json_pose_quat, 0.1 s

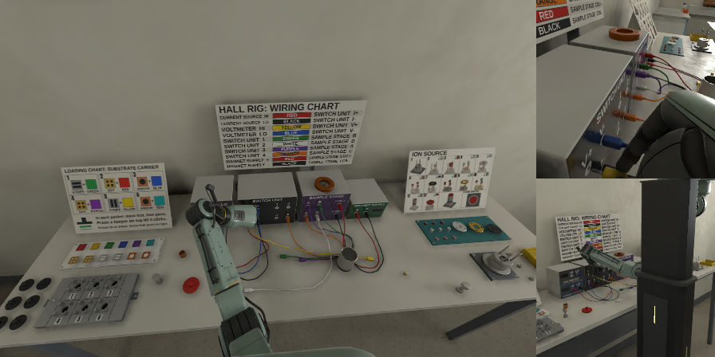R -13 651 126, 1 50 -87, 100 -2 0, 0, tips 21 43 149, 21 70 150, 9 54 76, -14 52 67. Base. Head 86 42. Camera 36 84 840, 5 74 -67, 100 -7 0
{"arm": {"position": [-0.013, 0.651, 0.126], "rotation": [0.182, -0.692, -0.674, -0.183], "gripper": 0.000, "thumb": [0.021, 0.043, 0.149], "index": [0.021, 0.070, 0.150], "middle": [0.009, 0.054, 0.076], "ring": [-0.014, 0.052, 0.067]}, "base": [0.000, 0.000, 0.000], "head": [1.499, 0.732]}

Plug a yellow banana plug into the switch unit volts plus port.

{"arm": {"position": [-0.014, 0.656, 0.127], "thumb": [0.022, 0.051, 0.146], "index": [0.022, 0.062, 0.147], "middle": [0.008, 0.053, 0.076]}}
